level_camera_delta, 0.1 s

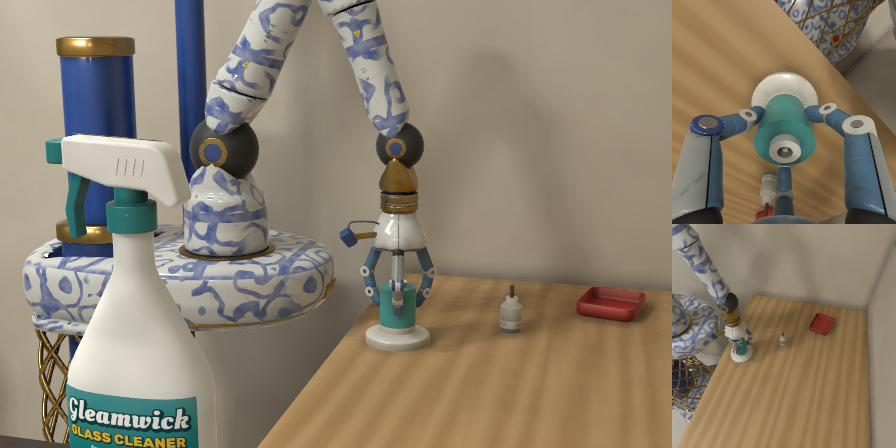R 99 419 1363, 0 100 0, 8 0 100, 50, tips 0 -32 145, 29 18 145, -29 17 145. Base. Camera 1285, 0 21 98, 100 0 0

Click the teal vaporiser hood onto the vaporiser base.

R499498500500500501485t500526490i467481483m532481484 B500500500
